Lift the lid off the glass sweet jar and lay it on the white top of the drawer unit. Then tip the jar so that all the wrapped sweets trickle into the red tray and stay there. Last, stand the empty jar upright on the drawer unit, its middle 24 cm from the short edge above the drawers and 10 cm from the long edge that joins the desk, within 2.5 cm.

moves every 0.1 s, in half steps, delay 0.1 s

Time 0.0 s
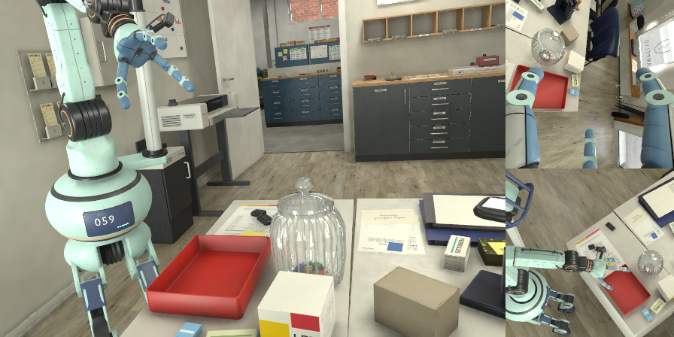C516 R453503450549565442445471421142t500418647i571541647m429541647e367435547

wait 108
R508506500497492508500t500503500i497498500m503498500
R518512499493484515500t500512500i490494500m510494500
R528518498491476522500i490494500m510494500
R531522498489470527500t500510499i491495499m509495499
R534526498488466528500t500507499i491495499m509495499
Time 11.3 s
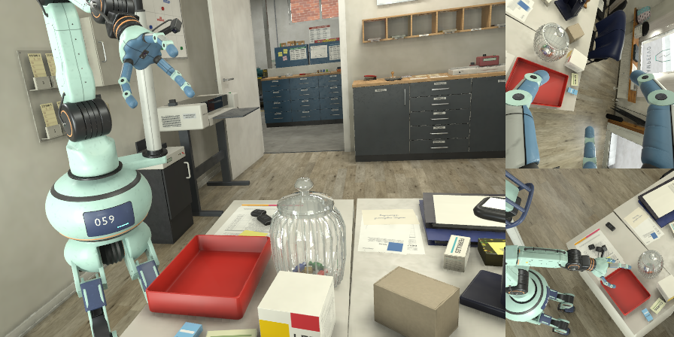C516 R457505450548568444458462418127t500428647i562536647m438536647e370435544

R537524498487464529500t500505500i490495500m510495500
R540526498487462529500t500505500i489494500m511494500
R540526498487462527500t500506500i495497500m505497500
R537526498487462527500t500508500i496497500m504497500
R538526500485462528500t500509500i497498500m503498500
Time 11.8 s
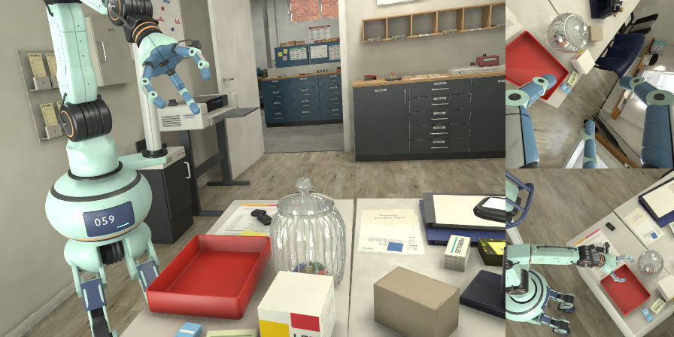C516 R467513449546575452500446416100t500438646i548528647m452528647e378437535

R538526500487462527500t500499500i496498500m504498500
R537526498487460524500t500507501i484491499m516491499
R537526498487460524500t500503500i499500500m501500500
R538526497487460524500t500504500
R538526497487460524500
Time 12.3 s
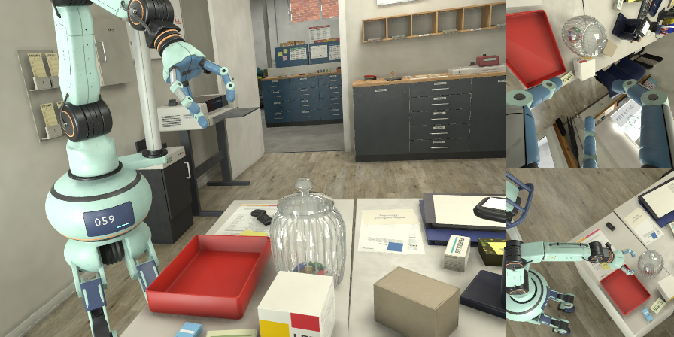C516 R477520449543580459544442432078t500447647i539522646m461522646e388440527

R538526500485460522500
R538526500487460521500
R537526498487458521500i501500500m499500500
R538528497487458521500
R538528500487458521500
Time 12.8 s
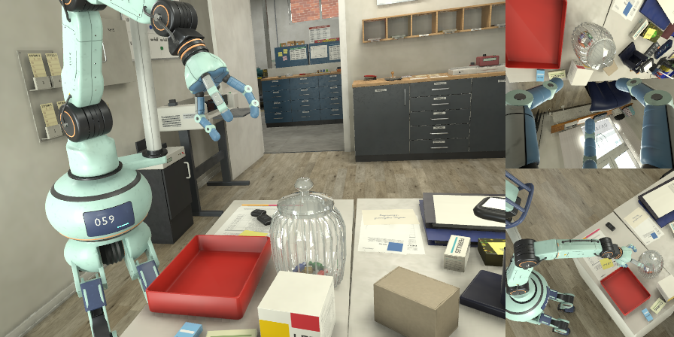C516 R487528448540585465578449464088t500447647i545526647m455526647e398445520

R538528500488456520500
R537526498487458518500
R540526498487456518500
R540528498487456518500
R537526498487458515500
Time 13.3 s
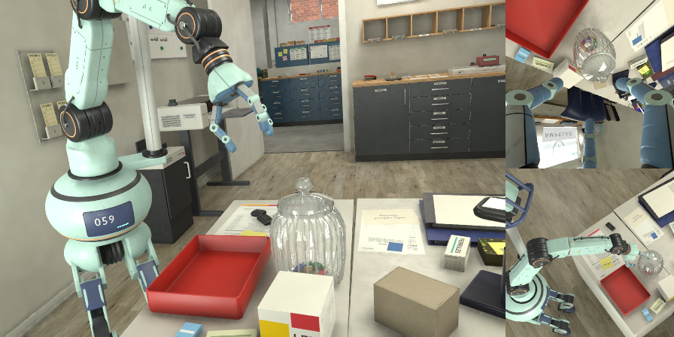C516 R498535448536589471593464506089t500447647i545526647m455526647e408452514

R534524498488460514500
R530522499490466512500
R524516499491474508500
R514508500496486504500
hold
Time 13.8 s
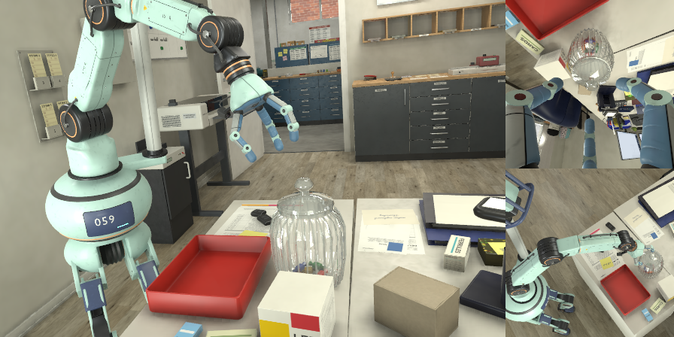C516 R507541447534591475589478541089t500447647i545526647m455526647e417459510

hold
hold
hold
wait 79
R512518492t500505500i496498500m504498500
R524538482
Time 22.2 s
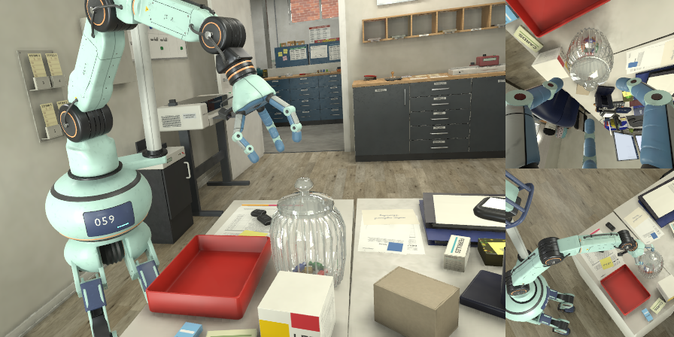C516 R508542447534591475588479542088t500447647i545526647m455526647e417460510

R533552477t500505500i496498500m504498500
R533554477t500505500i496497500m504497500
R529552481t500505500i496497500m504497500
R522546485499498499500t500505500i496497500m504497500
R516538488t500505500i496498500m504498500
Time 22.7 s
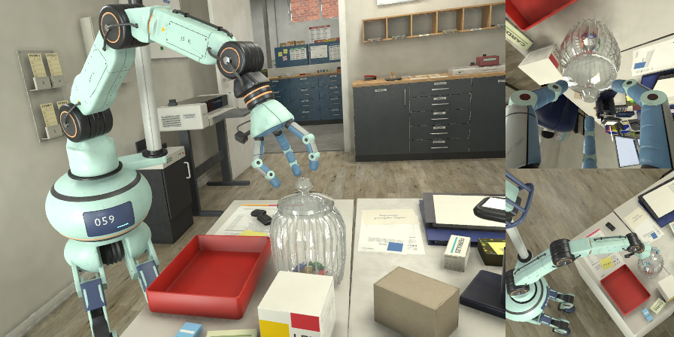C516 R516556442534591475588479542073t500456647i539522647m461522647e426471504

R512528492t500505500i495498500m505498500
R506514497t500505500i495498500m505498500
R501504499t500505500i496498500m504498500
Rt500505500i496497500m504497500
Rt500506500i496497500m504497500
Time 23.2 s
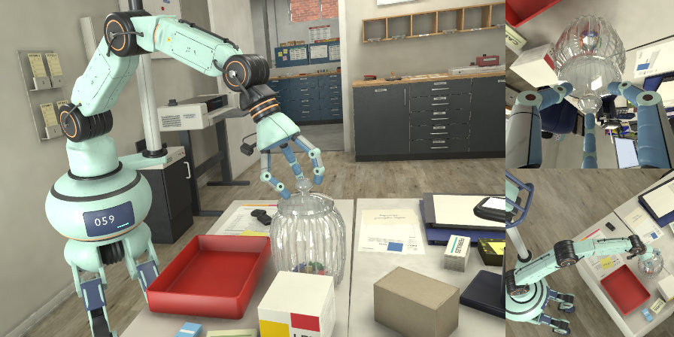C516 R518561440534590475588479543059t500463647i533519647m467519647e429476502

Rt500506500i496497500m504497500
Rt500506500i495498500m505498500
Rt500506500i495498500m505498500
Rt500506500i495498500m505498500
Rt500506500i496497500m504497500
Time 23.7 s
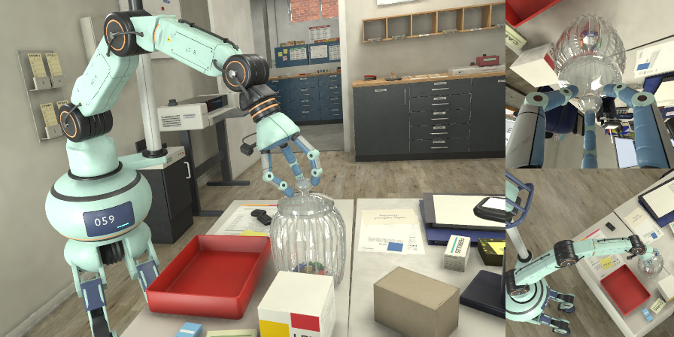C516 R518561440534590475588479543043t500473647i527516647m473516647e429475502

Rt500506500i496497500m500499500
Rt500505500i496497500m499500500
Rt500505500i496497500
Rt500500499i495498500
Ri495498500
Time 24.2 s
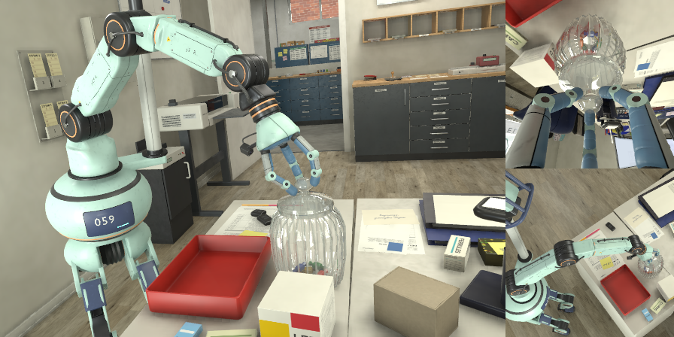C516 R518561440534590475588479543034t500480647i521512647m473515647e429475502

Rt500507497i493496497m508495497
Rt500516494i483490491m519489492
Rt500519492i479488487m524487489
hold
Rm522487489
hold
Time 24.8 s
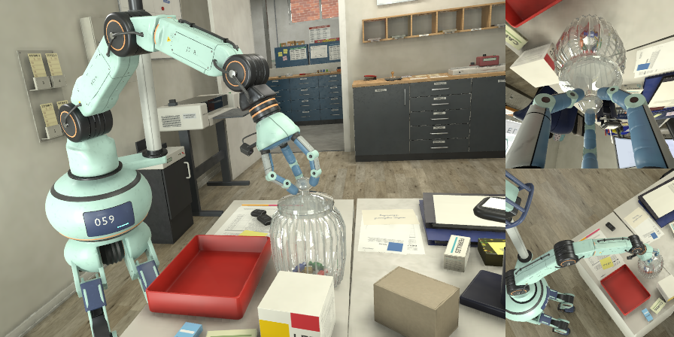C516 R518561440534591475588479543029t500482646i518511646m475515646e429476502

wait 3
R500482500
R500462503
R500450520499498499500t500518491i479487487m522486489
R499452542499496499500t500517492i480488488m521487490
R500468569500492500500t500520490i477487486m524486488
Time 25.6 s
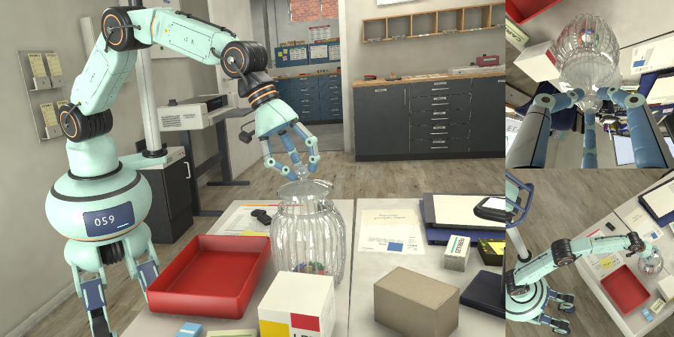C516 R518553443535590475587478544029t500482646i518511646m476514646e427472504

R499488592501488501500t500522488i475485483m527485485
R499500603503486503500t500524487i472483481m529483483
R499510600503488503500
R501534591504488504500
R501558576506488506500
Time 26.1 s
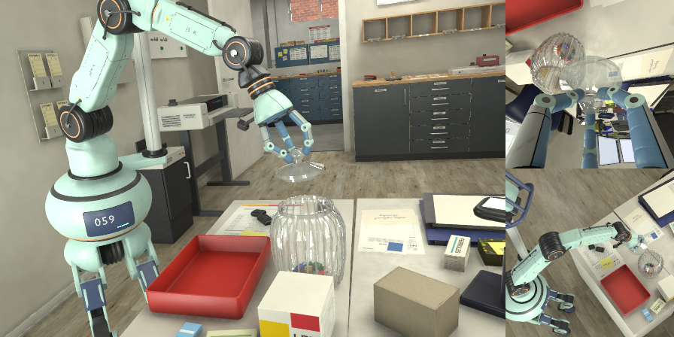C516 R518553468536591480582479553028t500482646i518511646m476514646e423462514

R500580550505494509500
R499594525505498509500
R500602508504500507500
R500602500503500506500
R500600494501500504500
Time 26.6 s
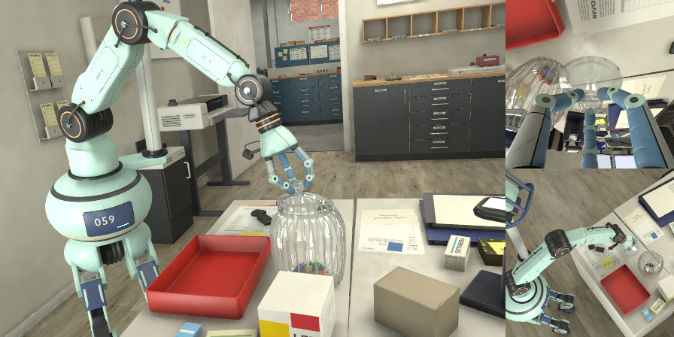C516 R518577478530594485582483555028t500483646i518511646m476514646e431468515

R499594487
R499578482
R499562479
R499548484
R499534493
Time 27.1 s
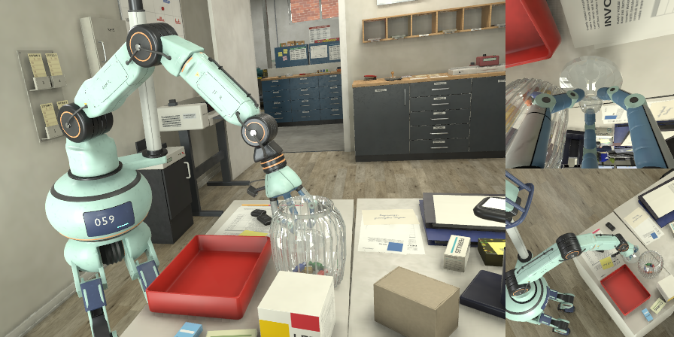C516 R518600474529595485582484555028t500483646i518511646m476514646e439483509

R499518499
hold
hold
hold
hold
hold
Rt501524486m528483485
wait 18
Rt501524486m527483486
hold
Rt501524486
Rt501524486
Rt501524486
Rt501524486
Rt501524486
R500502500t501519490i478487487m521486490
Rt500507497i492495497m508495498
Rt500499500i501500500m499500500
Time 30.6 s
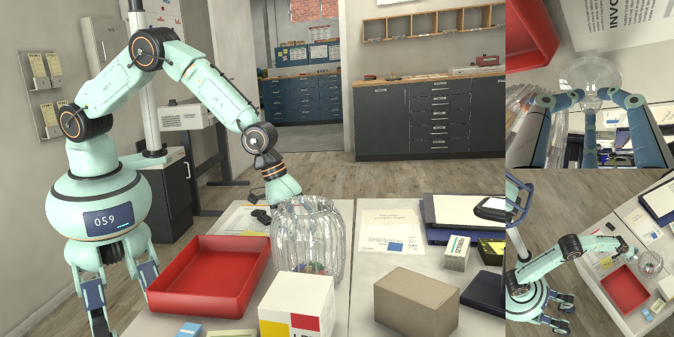C516 R518603473529594485582484555029t500482646i518512647m476515646e440486508

Rt500497500i503501500m498501500
Rt500495500i504502500m496502500
Rt500484500i511505500m490505500
Rm490505500
Rt500491500i506503500m496501500
Rm503498500
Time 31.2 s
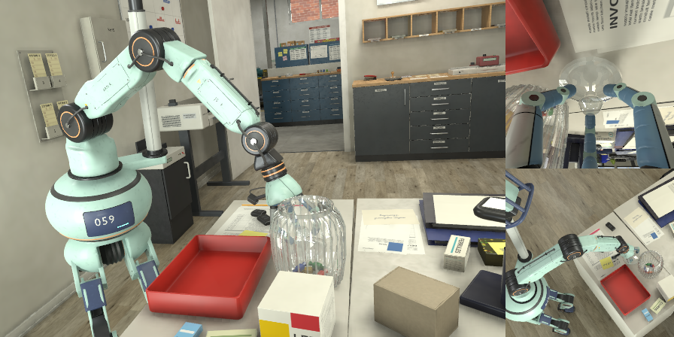C516 R518603473529595485582484555054t500467646i529517647m466520646e440486508

Rm505497500
hold
hold
hold
hold
R494474503t500487500i511506500m489506500
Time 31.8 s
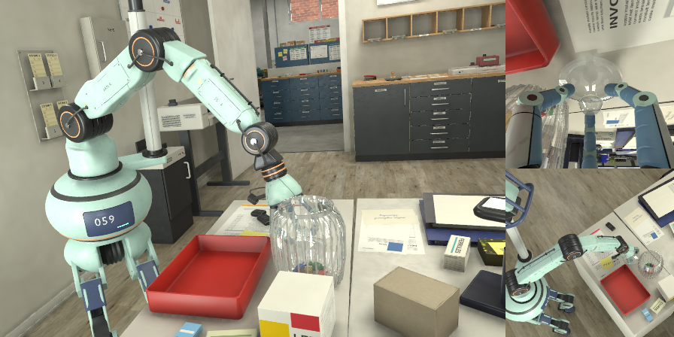C516 R518603473529595485582484555052t500466646i529517647m471517646e440486508

R490448504500500497500t500475500i522512500m479512500
R484438504496500484500t500466500i530517500m470517500
R480442500491500470500t500464500i533519499m467519500
R478446491488502464500
R476448487488502462500t500489500
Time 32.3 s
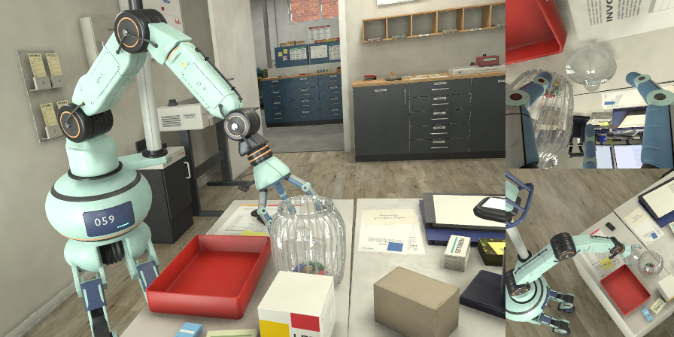C516 R514589473543588480579474556133t500425647i564537648m436537648e433474510

R474452481485504461500t500496500
R471454475483508461500i501501500
R470458471480510464500t500499500
R471460470480510464500
R471462467478510466500t500501500
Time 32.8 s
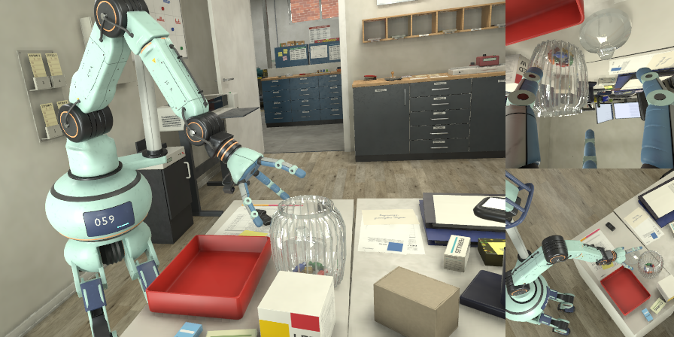C516 R507576467569563464569457558142t500417647i571541646m429541647e422463510

R470466468477510467500
R471466470475510468500
R471468470474512470500
R474474472475512474500
R481480477479510478500
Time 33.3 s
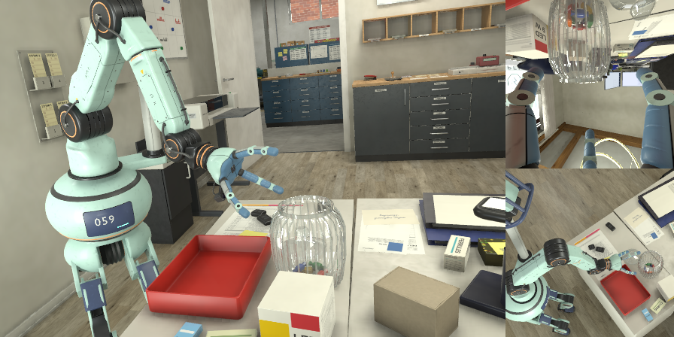C516 R499565458578531446562451562142t500418647i571541646m429541647e421464507

R490490487488504487500
hold
hold
hold
hold
hold
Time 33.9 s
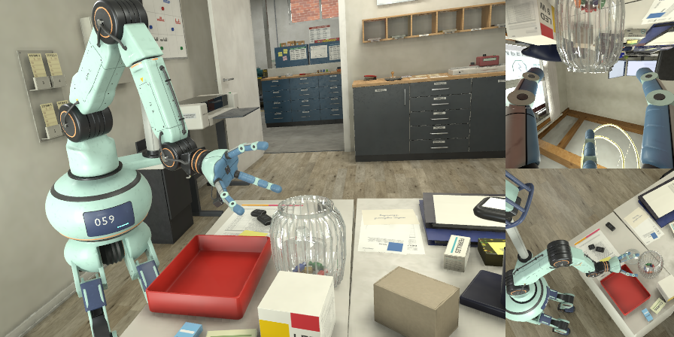C516 R497563455579521442560451564142t500418647i571541646m429541647e422468504

R503502500
hold
hold
hold
hold
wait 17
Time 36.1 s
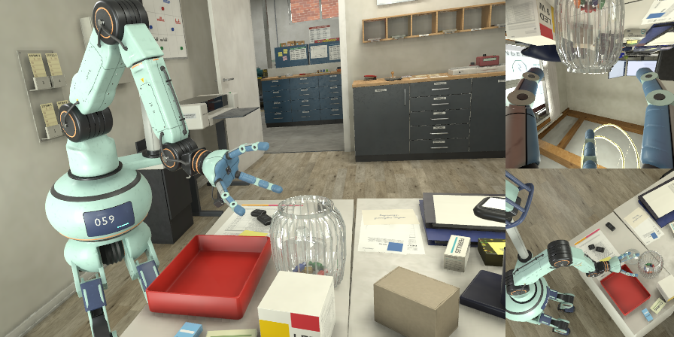C516 R498563455579521442560451564142t500418647i571541646m429541647e423468504

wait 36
R516504488497500494500
R535506475492500488500
R548510466488500484500
R552510462488500481500
R553508460489500483500
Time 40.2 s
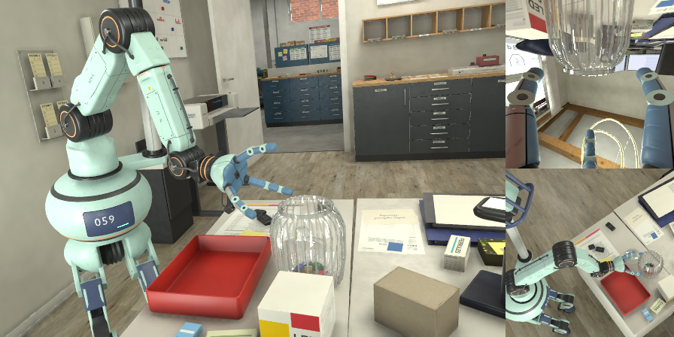C516 R504564450580512441556451567142t500418647i571541646m429541647e427475501

R552506462492500488500
R548504466494502494500
R539502471
R532500478500500500500
R523502484
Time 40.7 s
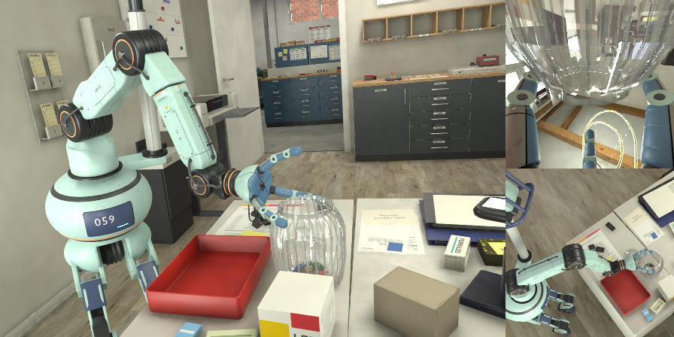C516 R518565440580500440552450569142t500418647i571541646m429541647e434487497

R512500492
hold
hold
R500500500
hold
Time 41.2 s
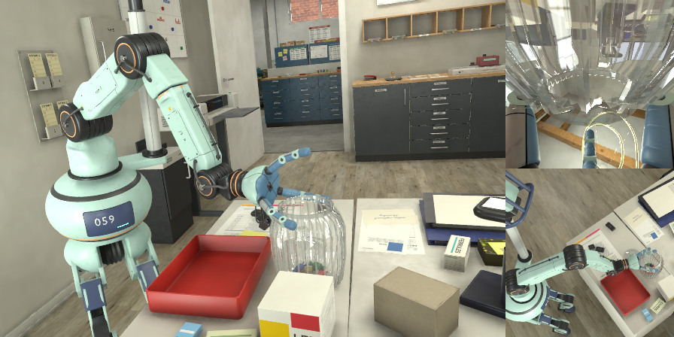C516 R521565438580500440552450569142t500418647i571541646m429541647e434489497

Rt500499498i499499499m500500499
Rt500507502i489493504m504497501
Rt500523507i484491505m505497501
Rt500523506i484491504m506496501
Rt500523505i484491503m506497501
Rt500524503i484490502m506497501
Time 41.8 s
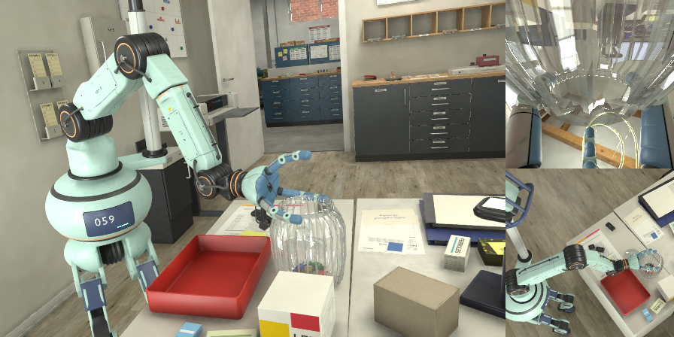C516 R521565438580501440552450569122t500436652i558535650m435538648e434489497

Rt500524502m506497500
Rt500524501m505497500
Rt500524500m505497500
Rt500524500m505497500
Rt500524500m505497500
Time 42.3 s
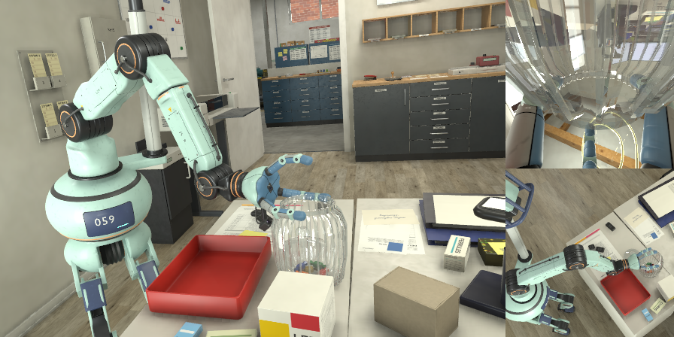C516 R521566438580501440552450569113t500446654i560541648m443533648e434489497

hold
hold
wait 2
R499494501
R497492500
hold
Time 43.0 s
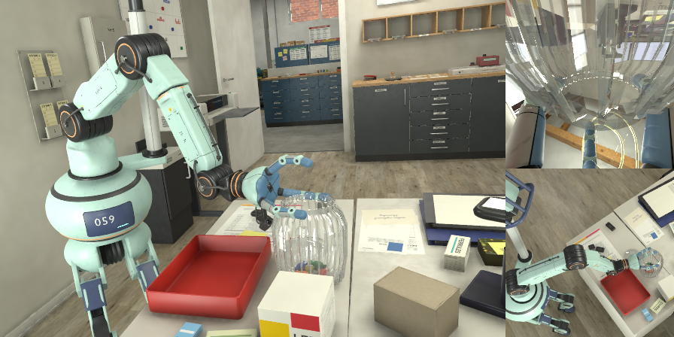C516 R521565438580500440552450569110t500448654i562543647m447531648e434489497

hold
hold
hold
R499494501
R499478501
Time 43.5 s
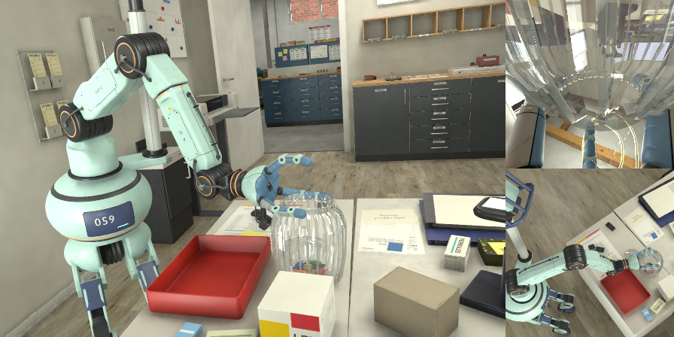C516 R521565438580500440552450569110t500448654i562543647m447531648e434489497

R499458501501498499500
R499436501
R493422501503498497500
R474430505514496489500
R456446509529492481500
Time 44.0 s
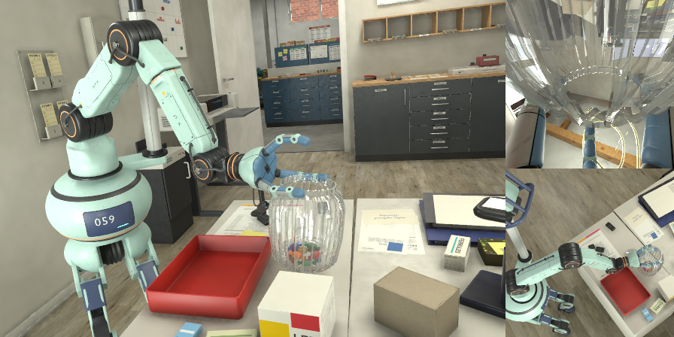C516 R520553438581500441550449570110t500448654i562543647m447531648e430479499

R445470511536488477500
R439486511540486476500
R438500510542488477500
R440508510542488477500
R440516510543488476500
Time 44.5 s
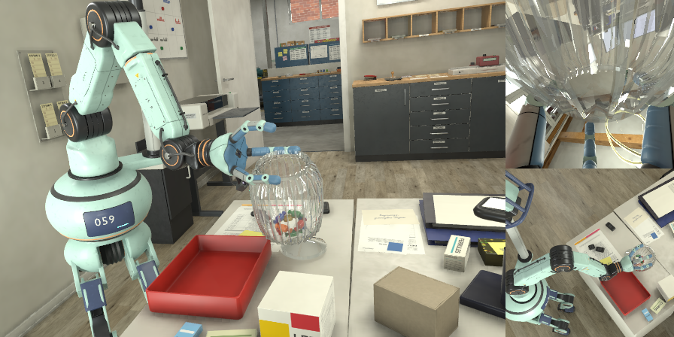C516 R506546441586501449531420552110t500448654i565542647m447531648e419469499

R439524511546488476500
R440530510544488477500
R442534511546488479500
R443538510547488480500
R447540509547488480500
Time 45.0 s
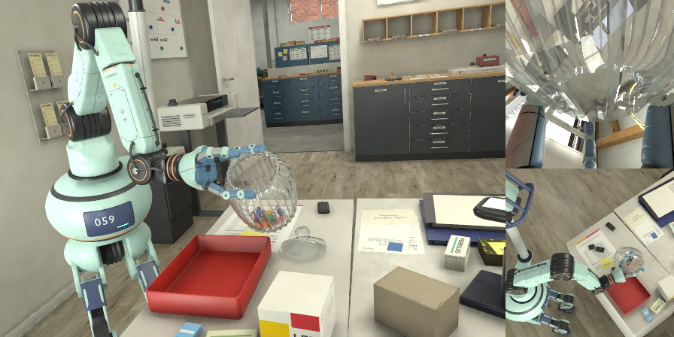C516 R490553445591500459508402518111t500448654i567540647m447531648e413471492

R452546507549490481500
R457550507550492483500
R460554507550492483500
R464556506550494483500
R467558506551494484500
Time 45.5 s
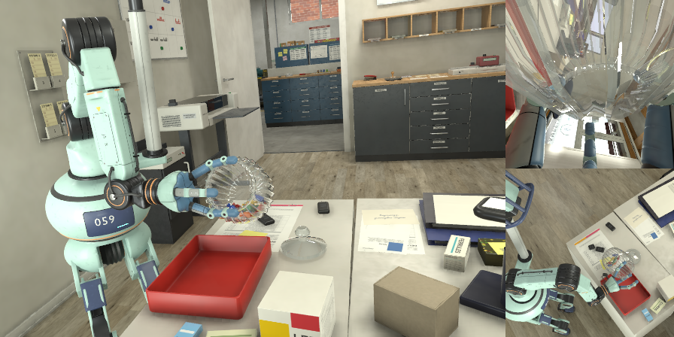C516 R477565448595500468492403477111t500448655i567539647m447531648e409480481

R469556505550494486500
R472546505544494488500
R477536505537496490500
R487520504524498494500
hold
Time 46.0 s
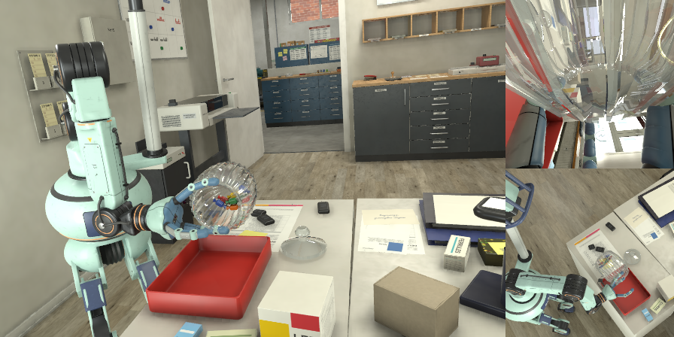C516 R469580449596499473483421442111t500449655i567540647m447531648e407493473

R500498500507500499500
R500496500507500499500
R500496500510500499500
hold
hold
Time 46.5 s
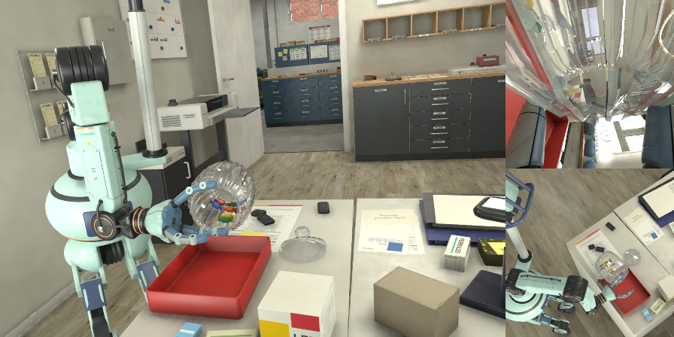C516 R469580450596500473483423439111t500449655i567540647m447531648e407494472

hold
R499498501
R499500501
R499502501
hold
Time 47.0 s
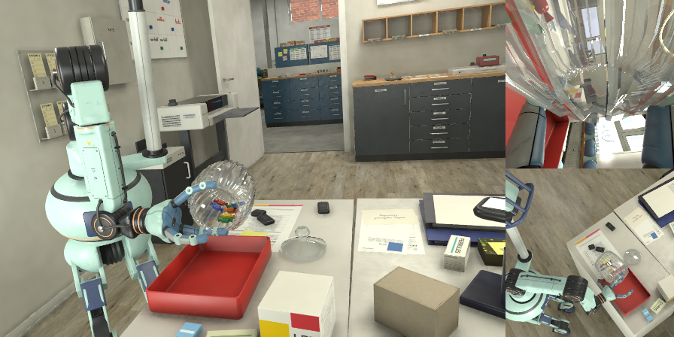C516 R469581450596500473483423438111t500449655i567540647m447531648e407494472

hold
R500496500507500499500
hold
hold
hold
